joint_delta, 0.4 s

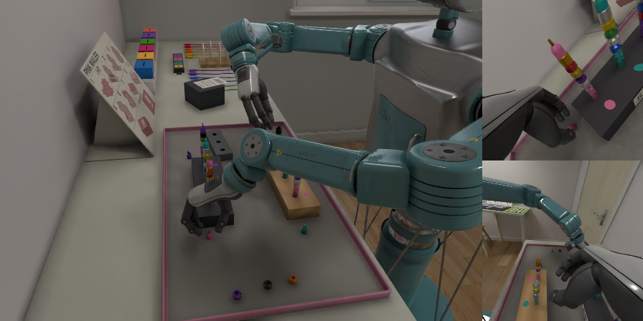R joints 99 35 -76 94 116 -65 4, 481 -29 183, -44 24 -86, 47 88 0, 28, tips 15 26 125, 24 68 125, 6 68 125. L joints 103 35 -102 90 58 -55 60, 642 152 38, 0 0 -100, -99 15 0, 24, tips 15 -27 124, 24 -66 125, 6 -66 125. Torso joints 203. Base. Camera 686 693 547, -17 -83 -54, -98 18 3

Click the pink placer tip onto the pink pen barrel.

R500500500500500500500501t500500500i500500500m500500500 L485497498494485509507495t501496499i499501500m500502499
